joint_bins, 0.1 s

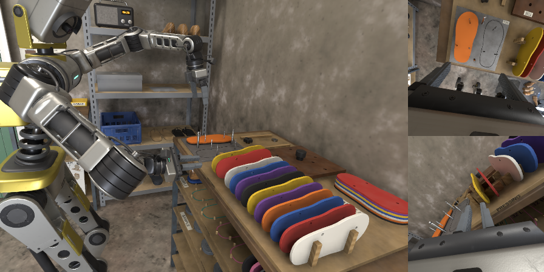R joints 57 44 -107 116 -43 -78 -40, 487 -141 60, 99 9 -6, 5 -88 -47, 20. L joints 116 15 -109 72 -72 81 -123, 550 69 241, 21 1 -98, 7 -100 0, 110. Torso joints 430. Base. Camera 249 -863 439, 31 88 -35, 95 -31 7

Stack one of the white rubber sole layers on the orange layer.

131 138 123 128 123 133 123 47 128 128 128 128 128 128 128 255 128 128 128 128
